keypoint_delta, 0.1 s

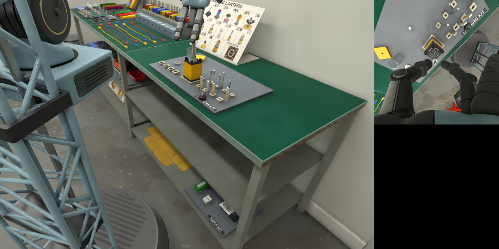R 37 277 984, -3 100 -7, -33 -8 -94, 20, tips 0 -23 175, 30 121 160, 0 21 178, -30 124 158. Camera 1288, 1 60 80, 100 -2 0

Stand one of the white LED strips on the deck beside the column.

R509480485496499496507500502t500500500i500504496m500500500r500501499
